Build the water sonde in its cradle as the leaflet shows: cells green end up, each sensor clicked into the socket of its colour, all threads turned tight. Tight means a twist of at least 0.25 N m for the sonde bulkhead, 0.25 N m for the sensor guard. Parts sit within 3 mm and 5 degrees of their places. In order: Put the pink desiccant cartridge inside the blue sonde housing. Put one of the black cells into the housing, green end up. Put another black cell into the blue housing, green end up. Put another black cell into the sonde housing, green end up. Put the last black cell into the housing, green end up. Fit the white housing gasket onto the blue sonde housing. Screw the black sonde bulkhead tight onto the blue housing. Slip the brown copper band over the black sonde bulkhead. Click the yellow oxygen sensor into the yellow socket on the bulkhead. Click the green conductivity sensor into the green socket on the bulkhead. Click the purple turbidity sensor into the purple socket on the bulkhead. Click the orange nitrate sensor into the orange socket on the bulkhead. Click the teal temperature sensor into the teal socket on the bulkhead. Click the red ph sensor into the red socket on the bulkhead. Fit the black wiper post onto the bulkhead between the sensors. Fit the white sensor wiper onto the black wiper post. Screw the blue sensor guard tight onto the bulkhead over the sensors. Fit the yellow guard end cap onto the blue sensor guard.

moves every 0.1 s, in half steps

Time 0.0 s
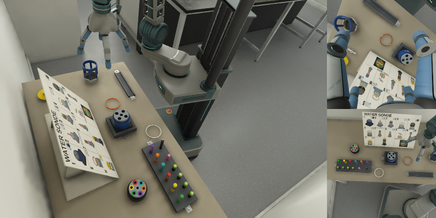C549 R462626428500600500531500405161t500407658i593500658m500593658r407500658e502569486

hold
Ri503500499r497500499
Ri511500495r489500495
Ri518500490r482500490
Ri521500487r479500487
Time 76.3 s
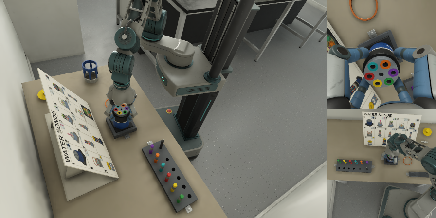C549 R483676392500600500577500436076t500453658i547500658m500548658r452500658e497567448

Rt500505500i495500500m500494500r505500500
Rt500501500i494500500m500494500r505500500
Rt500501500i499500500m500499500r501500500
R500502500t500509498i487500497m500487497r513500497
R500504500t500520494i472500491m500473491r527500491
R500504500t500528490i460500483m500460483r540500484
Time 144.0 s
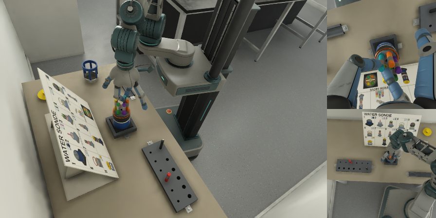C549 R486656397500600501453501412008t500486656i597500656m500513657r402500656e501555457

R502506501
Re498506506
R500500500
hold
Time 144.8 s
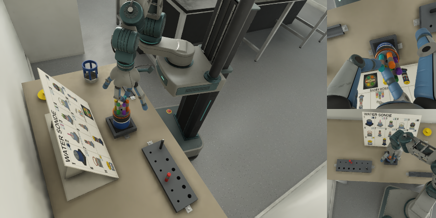C549 R486657397500600501453501412007t500487656i598500656m500513656r402500656e501556458

R500506500i499500500m500460466
R499510502
R499514502
R500518500
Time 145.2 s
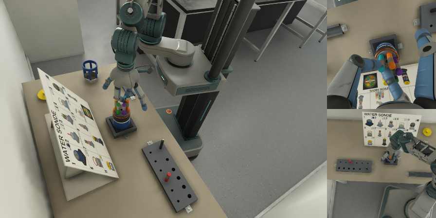C549 R486658397500600500453500412007t500487656i597500656m500512656r402500656e500556457

R502522501
R499524502
R499524502
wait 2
R499512502t500519489m500473481
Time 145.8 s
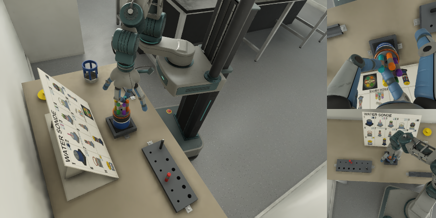C549 R486658397500600500453500412007t500486656i597500656m500512656r402500656e500556457

R499502502t500505498m500493497
R499502502t500498500m500501500
R499498502t500496500m500503500
R500478500t500494500i503500498m500506500r497500498
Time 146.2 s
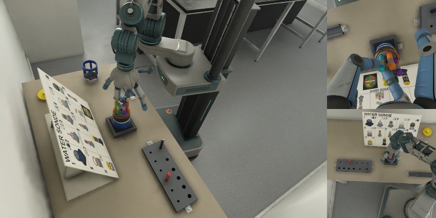C549 R486658397500600501453501412012t500484656i597500656m500515657r402500656e501556458

R501456498t500493500i515500492m500507500r486500492
R510450488500498500500t500496501i518500489m500507501r485500491
R522460469t500498501i516500490m500504501r483500489
R542480439i512500491r487500490
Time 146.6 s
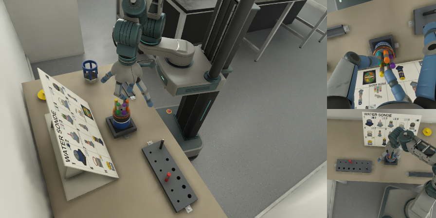C549 R487649396500600500453500412024t500478657i610500648m500521657r390500649e502555459

R561500413i508500494r489500491
R570514400i506500496
R574524398i504500497r495500496
R573530399499498502500i504500497
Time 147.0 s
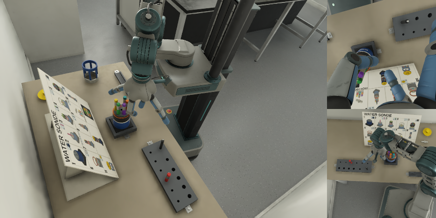C549 R503650374500600501453501412025t500478657i621500641m500522657r377500639e505558440

R573534399i503500497
R573538399
R571540401
R569544402
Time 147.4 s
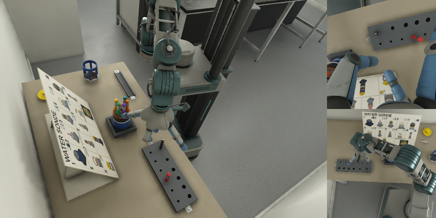C549 R518658353500600502454501411025t500478657i624500638m500522657r376500638e513566419

R568550403498498499500e539556411
R563556410e538562415
R557560420
R540562442
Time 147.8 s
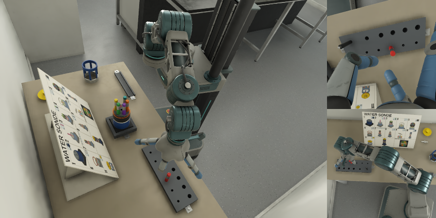C549 R533670334500600502455502411025t500478657i624500638m500522657r376500638e522579399

R522562466
R506556487
R502548497
R500530500
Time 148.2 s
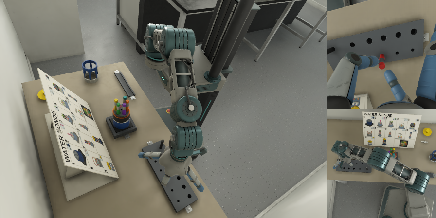C549 R536682329500600502455501411025t500478657i624500638m500522657r376500638e525586393

hold
hold
hold
Rt500504500m500495500
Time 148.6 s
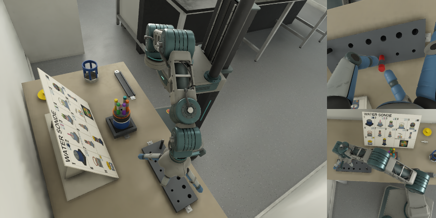C549 R536683329500600501455501411025t500478657i624500638m500522657r376500638e525587393

hold
Rt500505500
Rt500505500m500495500
Rt500505500m500495500
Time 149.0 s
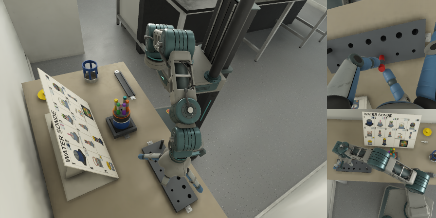C549 R536683329500600501455501411015t500483657i624500638m500517657r376500638e525587393

Rt500505500m500495500
Rt500503499m500495498
Rt500509494i497500503m500485491r503500503
Rt500516490i494500505m500474483r506500505
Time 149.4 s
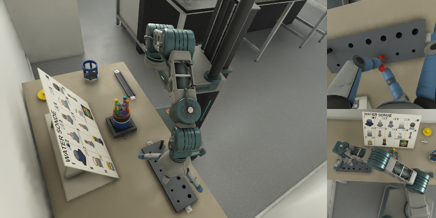C549 R536683329500600501455501411011t500485658i624500638m500515658r376500638e525587393

Rt500518488i493500506m500472480r507500506
R500494500i493500506m500473482r507500506
R501472503497498501500i493500505r507500505
R498446506t500517490i493500505r507500505
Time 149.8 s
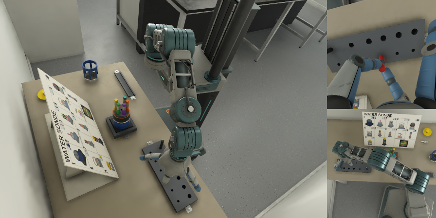C549 R536681329500600500455500410008t500487656i616500645m500513657r384500645e525585394

R483428522497490501500i493500505r507500505
R464422541500480500500i493500505r507500505
R450420563500472500500i493500505r507500505
R440420578502468501500
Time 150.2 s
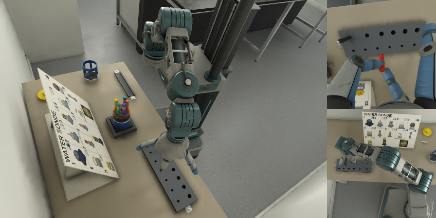C549 R531667335500600499465499406008t500487656i609500650m500513657r391500650e520574405

R433424585502464501500
R430428586503460499500i500500499r499500499
R428432589503458499500
R428436592502458501500
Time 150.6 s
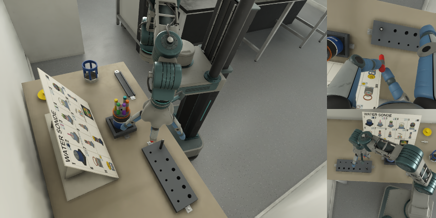C549 R514649356500600499496499400008t500487656i605500652m500513657r394500652e511563425

R427438594502458501500i495500502m500473482r502500501
R425442594503458499500i492500504r504500502
R423448596503458499500
R421454596502462501500r504500502
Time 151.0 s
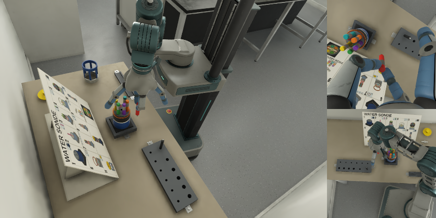C549 R498637376500600499527499404008t500487656i600500655m500513657r396500653e504556447

R423466596502464501500r504500502
R427482591502468501500
R443510570502474501500
R462538547502482501500r503500501
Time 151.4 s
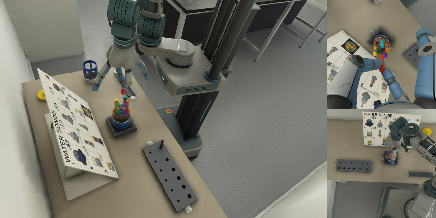C549 R483633394500600498549498413008t500487656i598500655m500513657r400500655e502553463

R481568521503490499500
R493586507e487516480
R497580501
R500558500
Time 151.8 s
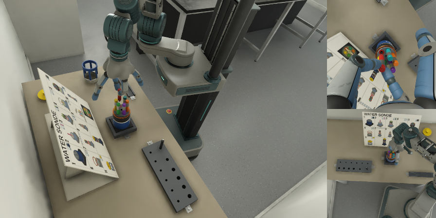C549 R480649397501600500553500415008t500487656i598500655m500513657r402500656e500556461

R503528499
R500508500
hold
R500500500
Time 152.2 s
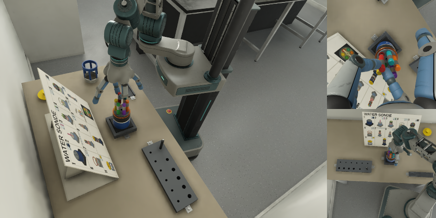C549 R480653397500600499553499415008t500487656i598500655m500513657r402500656e499556459

hold
R501502498
R501506498
R501510498
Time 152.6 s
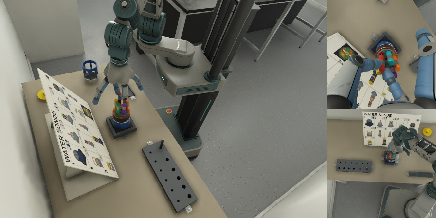C549 R480654397500600499553499415008t500487656i598500655m500513657r402500656e499556459

R501510498
R500510500
R499510502
R498510503
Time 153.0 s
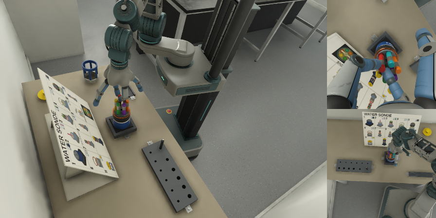C549 R480656397500600500553500415008t500487656i598500655m500513657r402500656e499557458

hold
hold
hold
Rt500524485m500462470
R500502500t500526483m500460466
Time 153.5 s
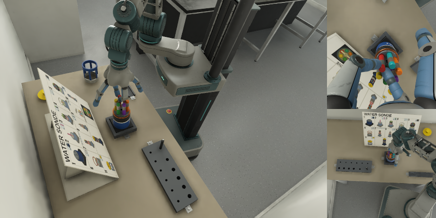C549 R480657397500600499553499415007t500487656i598500655m500513656r402500656e499557458

R500504500
R500508500
R500510500m500460466
R499514502
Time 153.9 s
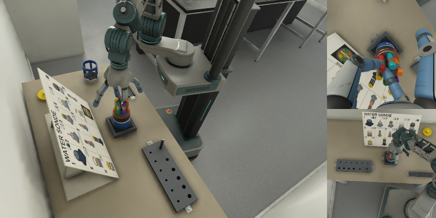C549 R480658397500600499553499415007t500487656i598500655m500513656r402500656e499557457

R499518502
R501522503
R502522501
Rt500526482m500462468
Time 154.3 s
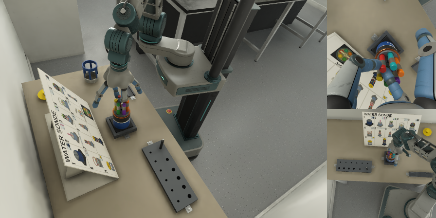C549 R480659397500600499553499415006t500488655i598500655m500512655r402500656e498557457

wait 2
R502510504t500519489m500471480
R502502504t500506497m500491495
R503502502502498501500t500499500m500501500
R503498502t500497500m500503500
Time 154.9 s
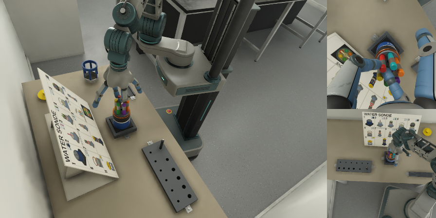C549 R480659397500600499553499415008t500487656i598500655m500514656r402500656e499557457

R503476502t500495500m500504500
R504452501m500503499
R517444492
R536452478t500498501i512500494m500503501r488500494
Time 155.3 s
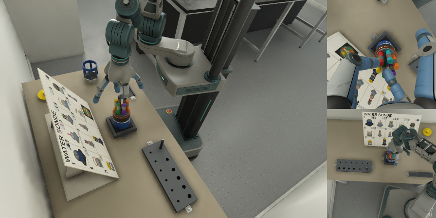C549 R481652397499600499554500416016t500482656i598500655m500517656r402500656e500555460

R565472454t500497501i515500491m500504501r485500491
R591490437i517500489m500504502r483500489
R603510429501498498500t500497501i514500490m500503501r486500490
R605524430i512500491m500502501r487500491
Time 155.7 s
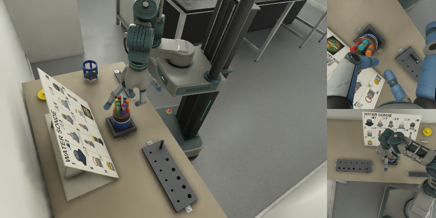C549 R499647384500600500554500416023t500479657i615500645m500521657r386500646e505556452

R603536433i509500493r491500493
R600546434
R594562437498498499500r498500498
R582576444m500501500r499500499e536536423
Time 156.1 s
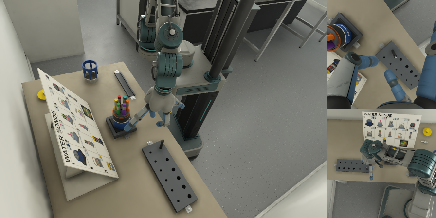C549 R521658370500600500555500416025t500478657i623500639m500522657r377500639e512560434

R557588460i501500499e529540433
R531592477e519542448
R513578492
R501556498
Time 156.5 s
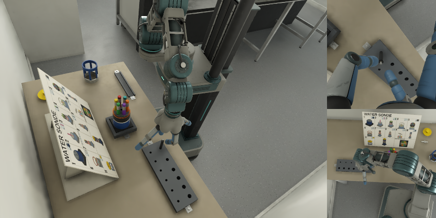C549 R530676364500600500555500416026t500478657i624500638m500523657r376500638e518569422

R496530502
hold
hold
hold
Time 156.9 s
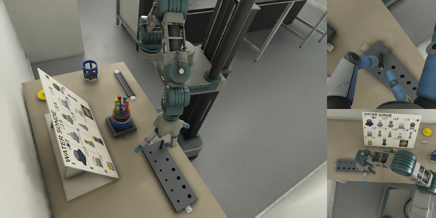C549 R530680365500600499555499416026t500478657i624500638m500523657r376500638e518570421

R500500500t500504500m500495500
hold
Rt500504500
Rt500505500m500495500
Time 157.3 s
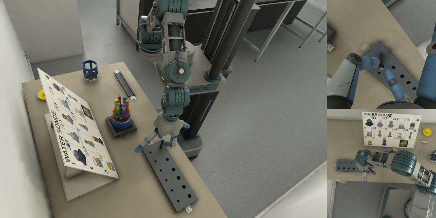C549 R530680364500600499555499416018t500482657i624500638m500518657r376500638e518570421

Rm500495500
Rt500505500m500495500
Rt500505500m500495500
Rt500505500m500495500
